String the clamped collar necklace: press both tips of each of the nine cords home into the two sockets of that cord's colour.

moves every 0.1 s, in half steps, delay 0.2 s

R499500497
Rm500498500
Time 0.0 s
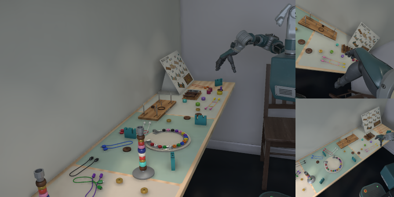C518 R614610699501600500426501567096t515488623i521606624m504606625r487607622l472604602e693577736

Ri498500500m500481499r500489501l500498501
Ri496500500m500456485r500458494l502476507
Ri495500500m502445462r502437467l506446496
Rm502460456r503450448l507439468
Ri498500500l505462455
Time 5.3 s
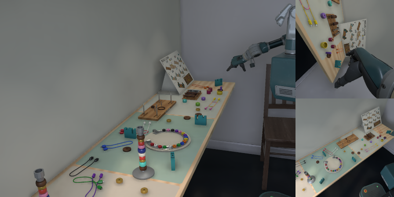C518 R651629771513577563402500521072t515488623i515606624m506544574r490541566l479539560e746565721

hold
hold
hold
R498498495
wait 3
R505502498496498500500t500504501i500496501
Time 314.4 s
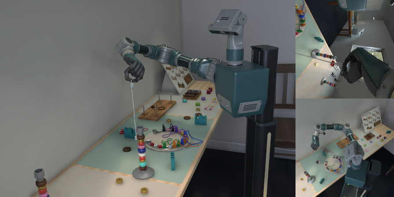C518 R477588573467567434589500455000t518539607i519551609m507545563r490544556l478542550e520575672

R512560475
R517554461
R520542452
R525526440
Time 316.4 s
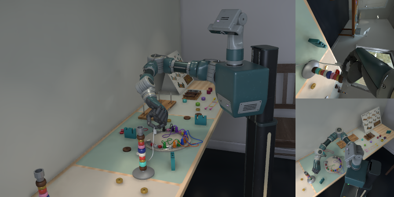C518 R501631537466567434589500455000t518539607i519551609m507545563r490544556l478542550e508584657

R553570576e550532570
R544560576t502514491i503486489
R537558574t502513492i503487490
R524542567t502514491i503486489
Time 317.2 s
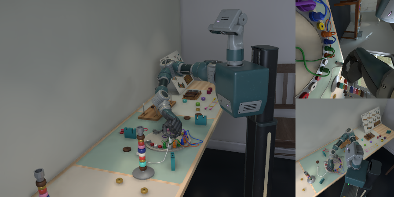C518 R518655567466566433589500455000t518539607i519551609m507545563r490544556l478542550e528597683

hold
hold
hold
R503498499
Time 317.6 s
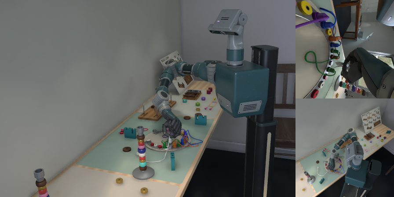C518 R518657571466567434589500455000t518539607i519551609m507545563r490544556l478542550e532598686

hold
hold
hold
hold
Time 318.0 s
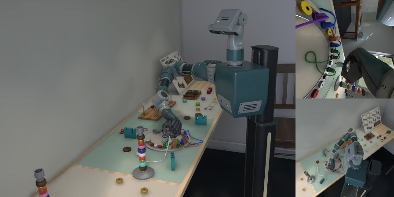C518 R518657571466567434589500455000t518539607i519551609m507545563r490544556l478542550e532598686

hold
R498504495
R497508494
R497510494
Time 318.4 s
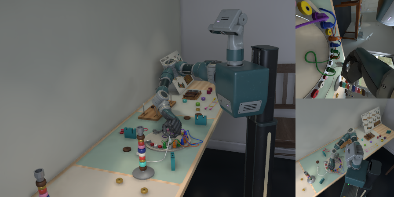C518 R518657571466567434589500455000t518539607i519551609m507545563r490544556l478542550e532598686

R500508496
R502506497
R504506498
R503506499e498496496
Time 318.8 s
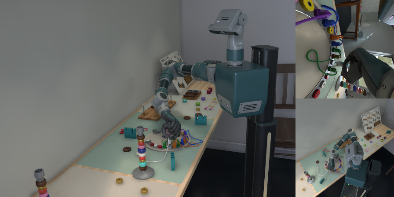C518 R517659570466567434589500455000t518539607i519551609m507545563r490544556l478542550e531599685

R503506499e498494499
R502504497e498498499
R502506497e500504500
R501510498e502508501
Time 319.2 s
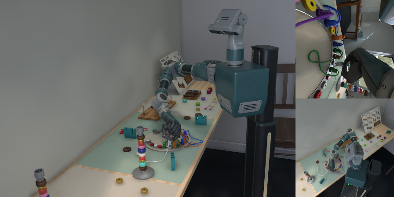C518 R517660570466567434589500455000t518539607i519551609m507545563r490544556l478542550e530598685

R500512500
R500512500
R500514500t502516491i503485489
Rt503518489i504483487
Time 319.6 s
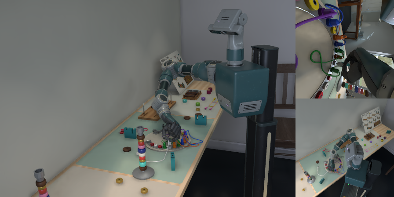C518 R517662570466567433589500455000t518539606i519551608m507545563r490544556l478542550e530599684

Rt503520486i505481484
Rt503522484i505479482
Rt504524482i506477480
Rt504525481i506477479
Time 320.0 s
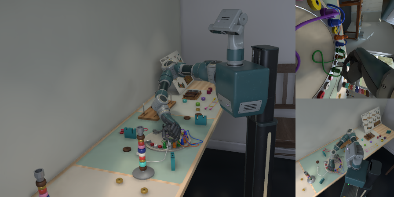C518 R517662570466567434589500455000t518539606i519551608m507545563r490544556l478542550e530600684

R503514499
R503520499
R503524499
R503522499
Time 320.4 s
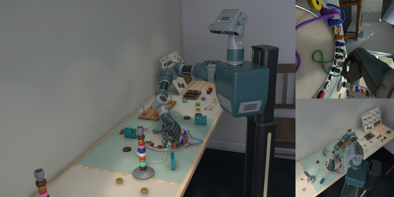C518 R517663570466567434589500455000t518540606i519551608m507545563r490544556l478542550e530600684

hold
hold
R505510503
R506502501
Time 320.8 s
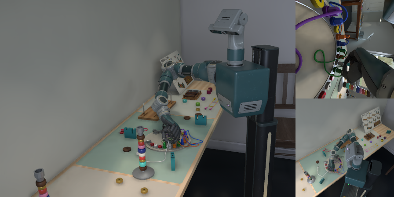C518 R516664570466566434589501455000t518540606i519551608m507545563r490544556l478542550e529601684

R506494501
R504486500
hold
Rt504523483i506478481
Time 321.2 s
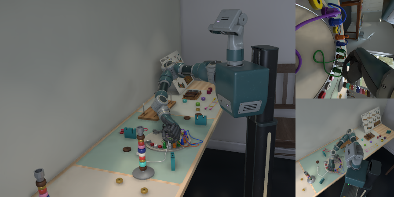C518 R517663570466567434589500455000t518540606i519551608m507545563r490544556l478542550e530600684

R504496498t503520487i505481485m500500499
Rt503522484i505479482
Rt504524482i506477480
Rt504525481i506477479m500500501
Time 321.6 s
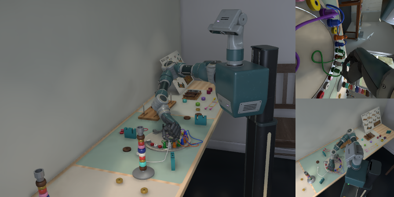C518 R517662571466567434589500455000t518540606i519551608m507545562r490544556l478542550e530600684

R501498498t503518487i504484486m500500502r500499502l500499501
R503500499t501502497i501500495m500499507r500498506l501498505
Rt500491501i499512499m500499510r500496507l501498507
R503498499t500488502i498514500r500498507l500499504
R503490499t500488502i498512501m500500506r500499505l500500502
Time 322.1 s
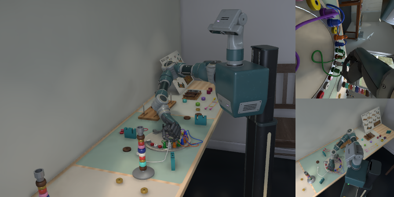C518 R517662570466567433589500455000t518539605i519553607m507544567r490542560l478540554e530600684

R501482498503498499500t500495500i499505501r500500502l500500502
R496476495506496497500t500500499i500501500r500500501
R489476491510492494500i500499500r500500501e478480485
R477476487516486493500l500500501e462478469
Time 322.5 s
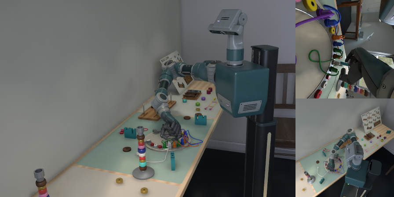C518 R517659571467568434590500456011t518528607i518566608m507544574r490540565l478540558e530599685

R468478484521480491500e447472452
R457484478529474489500
R450494474536468488500
R445502471543464490500
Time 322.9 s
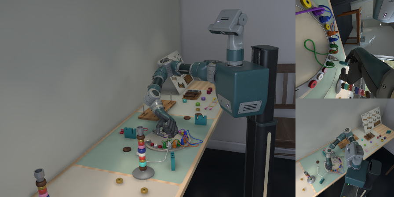C518 R512655568478577440594500466010t518529607i518565608m507544574r490540566l478540559e523595678

R443504470543464492500
R443506470546464496500e435474360
R443508470547464499500e448478356
R443508470547462502500e463480350
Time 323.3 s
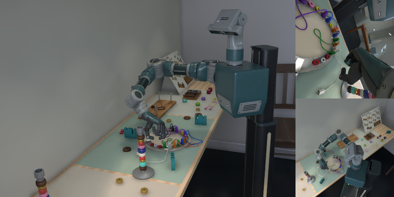C518 R500656564497592462600500491010t518529607i518565608m507544574r490540566l478540559e507590656

R444512473545462505500e476492351
R448516475542466508500e488502358
R455524479537470507500e502510375
R463526484530474508500
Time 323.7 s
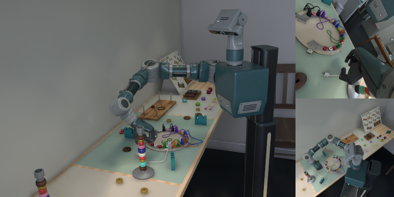C518 R488658559502600493598500518010t518529607i518565608m507544574r490540566l478540559e499586625

R472526489523480508500
R483524493515488506500
R490522497509492505500
R497514498
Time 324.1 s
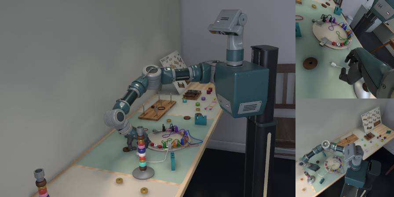C518 R480663556496599512594499534010t518529607i518565608m507544574r490540566l478540559e500589603

R501506498
R503502499502500501500
hold
hold
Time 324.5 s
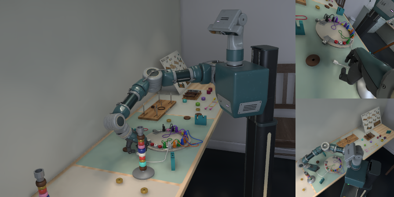C518 R479666556495599515593500536010t518529607i518565608m507544574r490540566l478540559e501591599

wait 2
R504500505
R507504508499498502500
R509508512
R512512511498496499500
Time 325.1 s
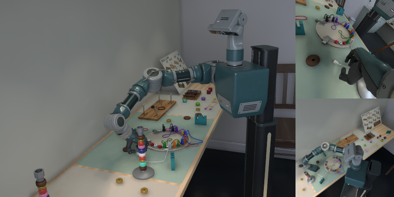C518 R479666556495599515593500536010t518529607i518565608m507544574r490540566l478540559e501591599

R510518510
R508524507500498500500
R505528503
R503528499
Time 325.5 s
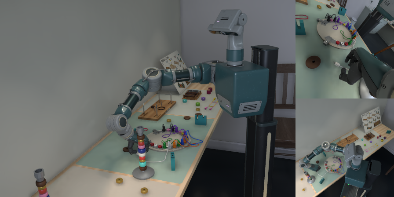C518 R481668559494599514592500538010t518529607i518565608m507544574r490540566l478540559e500592603

R501522498
R503516499
Re501502494
hold
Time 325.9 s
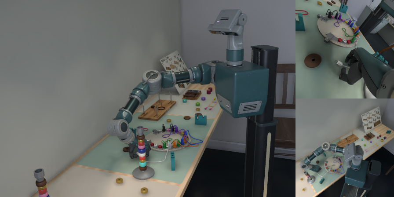C518 R481674559494599514592500539010t518529607i518565608m507544574r490540566l478540559e500595602

hold
hold
R501500498t500504500i501496500
R502498497
R504500498i500496500
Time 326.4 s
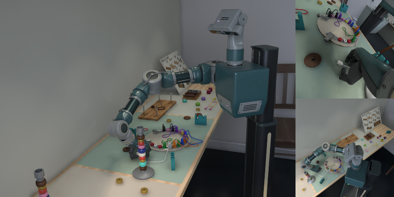C518 R481675559494599514592500539010t518529606i518565607m507544574r490540566l478540559e500595602

R504502498t500503500i500496500
R503502499i500496500
Ri500496501
Rt499502501i500496501
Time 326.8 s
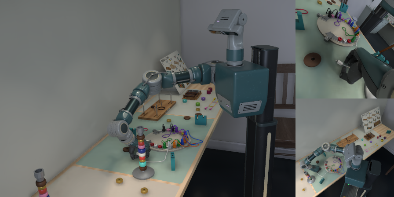C518 R481675559494599514592500538003t518533606i518560607m507544574r490540566l478540559e500595601

Rt499503501i500496501
Rt500503500i501495500
Rt500503500i501495500
Rt500503500i501495499
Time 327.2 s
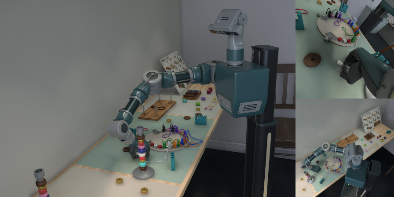C518 R481675559494599514592500539000t518536606i519555608m507544574r490540566l478540559e500595601

Rt500503500i500496499
Rt500504500i500496499
R503494499498500499500t501504498i501495497m500500499r500500499
R503484499497500498500t502514491i503487490m500500497r500500497l501500498
R502468501492502498500t503523483i505479482
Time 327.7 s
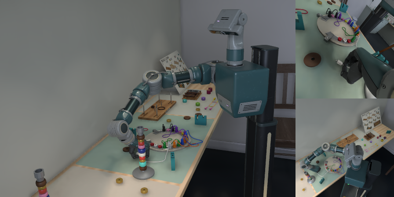C518 R481675559494599514592500538000t518538607i519551608m507544575r490540566l478540559e500595601

R503458502489504496500t504523483i505479482m500500497r500500497l501501497
R505452503483508493500t503518488i504483487m500500497r500500497
R509452505477514492500t502515491i503486490m500500497r500500497l501500498
R508456509471522490500t502513493i503488492m500500497r500500497l500500498e496480571
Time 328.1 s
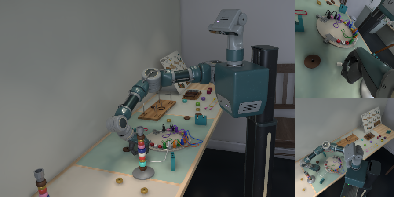C518 R481669559496600509593500537000t518540605i520549607m507544571r490540563l479540557e500592606

R514466512466528490500m500500497r500500497l500500498e500484585
R516474516463534493500t502516490i503486489m500500497l500500498
R520480518459538495500t503518488i504484487m500500497r500501497l500501498
R521484519455542498500t503520486i504482485m500500497l500501498
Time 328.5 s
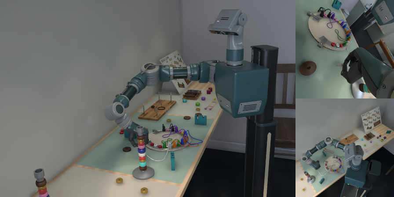C518 R483661560502599490597500524000t518540606i520549607m507544567r490540560l479540554e499588620

R523486520454542499500t504523484i505480483
R523486520455542502500t505525481i506478480m500501498r499501499l500501499e546522625
R523486520458542506500e557518619
R525488521460538510500r500502499
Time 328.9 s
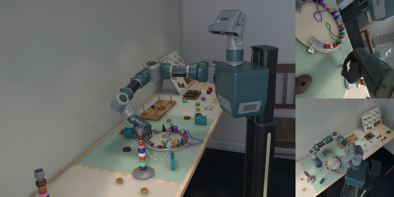C518 R487657563497592460600501495000t517540606i520549607m507544564r490541557l478541552e503591646

R527494525465534510500
R529500530472528509500
R531506534477522508500t504521485i505481484r499501499l500500499
R531510534484514507500t503518488i504484487m500501498
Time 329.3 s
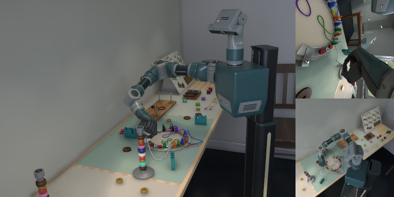C518 R491654567479577439594500467000t517540606i520549607m507545563r490542556l478542551e515595669

R530510533491510504500t503514492i503487491r499501498
R526510526496504502500t503512493i503488492r500501499
R520508521m500500501
R512506511r500500501
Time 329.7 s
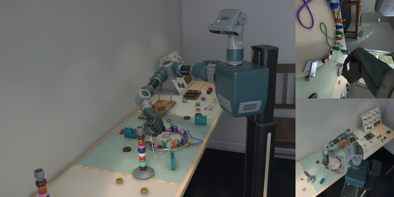C518 R497656574467567434590500456000t517540606i520549607m507546561r489543555l478542550e527599682

Rt503513492
R503500499
hold
hold
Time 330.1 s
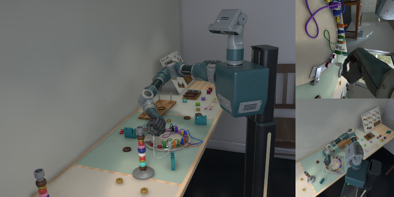C518 R499657577467567433589500455000t517539606i519549608m507546562r490543555l478542550e530599685

Rl501500501
hold
hold
hold
